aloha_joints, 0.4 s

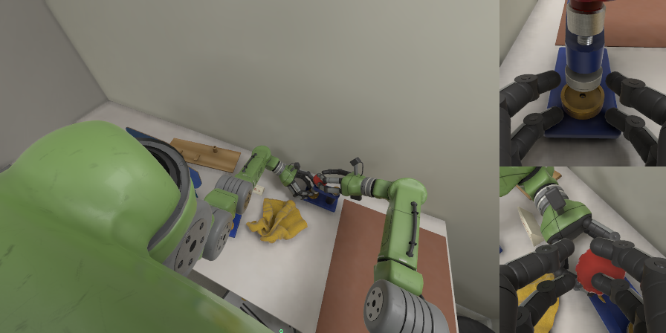R joints -10 3 66 23 81 -93 56, 577 91 1028, 9 81 -58, 93 -27 -23, 13, tips 18 -14 146, 18 14 147, -18 15 147, -18 -15 147. L joints 18 22 23 25 99 -104 13, 587 119 904, 21 -90 -39, -97 -23 0, 38, tips 19 27 146, 18 -27 146, -18 -26 146, -18 30 146. Torso joints 806. Base. Head 39 53. Camera 85 47 1645, 47 38 -80, 63 -78 0
[0.311, 0.378, 0.400, 0.442, 1.734, -1.822, 0.218, 0.30, 0.019, 0.027, 0.146, 0.018, -0.027, 0.146, -0.018, -0.026, 0.146, -0.018, 0.030, 0.146, -0.177, 0.052, 1.155, 0.399, 1.413, -1.627, 0.976, 0.10, 0.018, -0.014, 0.146, 0.018, 0.014, 0.147, -0.018, 0.015, 0.147, -0.018, -0.015, 0.147, 0.806, 0.000, 0.000, 0.000, 0.681, 0.924]

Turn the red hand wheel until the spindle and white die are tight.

[0.309, 0.398, 0.362, 0.427, 1.713, -1.801, 0.183, 0.30, 0.018, 0.027, 0.146, 0.018, -0.027, 0.146, -0.018, -0.029, 0.147, -0.018, 0.024, 0.147, -0.224, 0.074, 1.132, 0.384, 1.397, -1.601, 0.991, 0.10, 0.018, -0.014, 0.146, 0.018, 0.015, 0.147, -0.018, 0.019, 0.148, -0.018, -0.015, 0.147, 0.804, 0.000, 0.000, 0.000, 0.681, 0.924]
